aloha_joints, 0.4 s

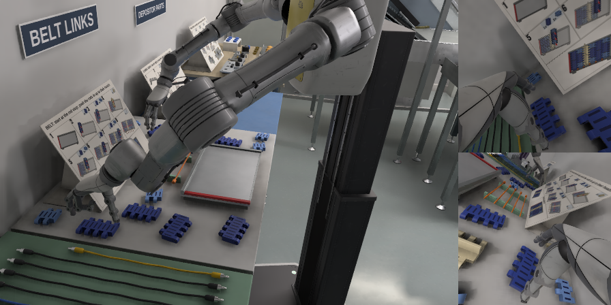R joints 28 71 -58 90 112 -32 -62, 530 -441 54, 1 3 -100, 53 85 3, 104, tips 9 -10 133, 26 112 135, 6 113 135, -11 43 72. L joints 62 45 -108 87 9 -33 101, 667 171 57, 2 0 -100, -96 27 -2, 104, tips 9 10 133, 26 -112 135, 6 -113 135, -11 -43 72. Torso joints 940. Base. Camera 429 1035 729, -12 -87 -48, -99 10 6
[1.082, 0.784, -1.891, 1.520, 0.150, -0.575, 1.769, 1.00, 0.009, 0.010, 0.133, 0.026, -0.112, 0.135, 0.006, -0.113, 0.135, -0.011, -0.043, 0.072, 0.483, 1.244, -1.020, 1.565, 1.962, -0.565, -1.077, 1.00, 0.009, -0.010, 0.133, 0.026, 0.112, 0.135, 0.006, 0.113, 0.135, -0.011, 0.043, 0.072, 0.940, 0.000, 0.000, 0.000]

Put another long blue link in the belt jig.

[1.082, 0.784, -1.891, 1.521, 0.150, -0.575, 1.769, 1.00, 0.009, 0.010, 0.133, 0.026, -0.112, 0.135, 0.006, -0.113, 0.135, -0.011, -0.043, 0.072, 0.466, 1.173, -1.005, 1.474, 1.958, -0.583, -1.140, 1.00, 0.009, -0.010, 0.133, 0.026, 0.112, 0.135, 0.007, 0.113, 0.135, -0.011, 0.043, 0.072, 0.940, 0.000, 0.000, 0.000]
